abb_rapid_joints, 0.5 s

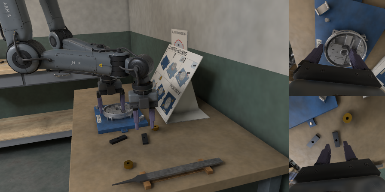R joints -2 -2 3 89 28 -87 64, 411 -289 63, 0 0 -100, 100 -8 0, 42. L joints 6 -2 -47 78 -28 -82 -10, 306 -65 46, 0 -1 -100, 100 9 0, 85. Torso joints 678. Base. Camera 300 -1014 431, 15 93 -34, 98 -17 -5
T_ROB_R: MoveAbsJ [-1.6,-1.5,2.5,88.8,27.6,-86.6,64.5], vmax, fine, tool0;
T_ROB_R: g_MoveTo 42.2;
T_ROB_L: MoveAbsJ [5.8,-1.7,-47.3,78.5,-27.7,-82.4,-10.0], vmax, fine, tool0;
T_ROB_L: g_MoveTo 84.8;
Set_torso [678.0];
Set_base [0.0,0.0,0.0];

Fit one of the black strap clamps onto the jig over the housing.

T_ROB_R: MoveAbsJ [-1.0,-3.1,4.3,85.2,26.7,-83.0,63.8], vmax, fine, tool0;
T_ROB_L: MoveAbsJ [3.4,-1.2,-45.2,83.4,-28.0,-85.9,-9.1], vmax, fine, tool0;
